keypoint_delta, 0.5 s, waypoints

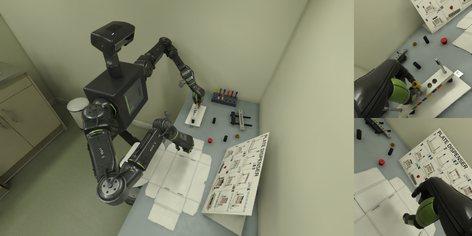R 47 724 481, 0 100 0, 100 0 1, 28, tips 15 17 124, 15 76 125, 6 43 74, -10 40 66, -21 39 59. L 155 768 892, 3 100 -6, -86 5 50, 0, tips 16 -36 124, 16 -58 125, 6 -44 67, -10 -41 60, -21 -41 54. Base. Camera 897, 1 72 70, 100 -1 0

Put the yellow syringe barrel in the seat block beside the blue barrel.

R500500500496501500505500499t500499500i500501500m500500500r500501499l500500499 L501506499502500500494500504t501497499i500504499m500500500r500500500l500500500 B500500500
